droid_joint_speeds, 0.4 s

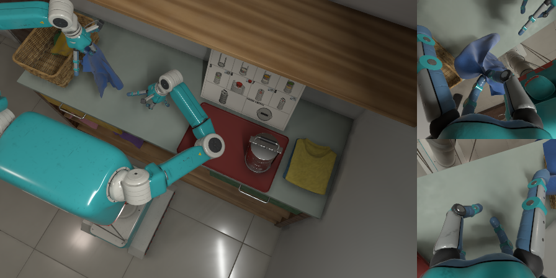R joints 58 42 -37 105 97 -90 44, 413 -93 130, -19 52 -83, 92 38 3, 23, tips 0 -19 123, 90 0 114, 0 18 123, -90 0 114. L joints 141 49 -102 90 -43 88 -22, 406 100 370, 5 1 -100, 12 -99 0, 0, tips 0 6 122, 96 0 108, 0 -7 122, -96 0 109. Torso joints 380. Base. Camera -44 -583 1330, 31 14 -94, 40 -92 0

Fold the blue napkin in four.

[-0.11, 0.03, 0.09, 0.04, 0.07, 0.11, 0.08, 0.81, 0.000, 0.000, 0.000, 0.000, 0.000, 0.000, 0.000, 0.000, 0.000, 0.000, 0.000, 0.000, 0.05, -0.04, -0.07, -0.04, 0.07, -0.02, 0.41, 1.00, 0.000, 0.000, 0.000, 0.000, 0.000, 0.000, 0.000, 0.000, 0.000, 0.000, 0.000, 0.000, 0.000, 0.000, 0.000, 0.000]
